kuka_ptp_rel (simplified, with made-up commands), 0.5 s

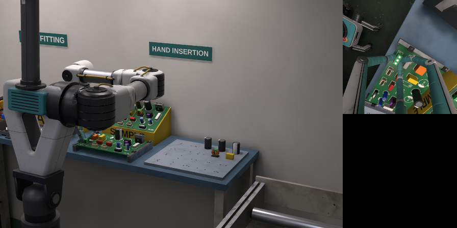R joints 93 -1 -91 91 88 -89 92, 519 198 854, 0 1 -100, 100 1 0, 6, tips 0 -16 199, 4 4 197, -5 4 197. Torso joints 280. Base. Camera -1133 -1052 1604, 85 43 -30, 46 -89 0

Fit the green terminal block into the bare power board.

PTP_REL {A1 -0.83, A2 0.11, A3 -0.65, A4 0.06, A5 -0.84, A6 0.62, A7 0.00}
GRIP(25.1)
